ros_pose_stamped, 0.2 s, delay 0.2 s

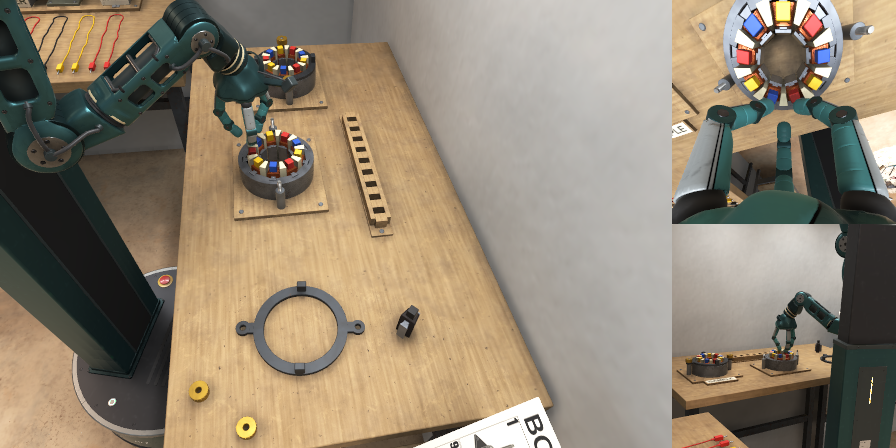R 280 184 113, 2 -1 -100, -55 -83 0, 27, tips 0 -23 152, 19 11 152, -18 11 152. Base. Camera 510 -456 665, -4 62 -78, 99 13 5
pose: {position: {x: 0.2801, y: 0.1836, z: 0.1134}, orientation: {x: 0.957, y: -0.289, z: 0.009, w: 0.001}}
gripper: {position: 0.0269}
thumb: {thumb_x: 0.0000, thumb_y: -0.0225, thumb_z: 0.1524}
index: {index_x: 0.0187, index_y: 0.0108, index_z: 0.1522}
middle: {middle_x: -0.0182, middle_y: 0.0105, middle_z: 0.1522}
base: {forward: 0.0000, left: 0.0000, turn_left: 0.000}

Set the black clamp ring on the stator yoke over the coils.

pose: {position: {x: 0.3089, y: 0.1723, z: 0.1162}, orientation: {x: 0.987, y: -0.162, z: 0.004, w: 0.001}}
gripper: {position: 0.0263}
thumb: {thumb_x: 0.0000, thumb_y: -0.0212, thumb_z: 0.1527}
index: {index_x: 0.0181, index_y: 0.0110, index_z: 0.1522}
middle: {middle_x: -0.0183, middle_y: 0.0107, middle_z: 0.1522}
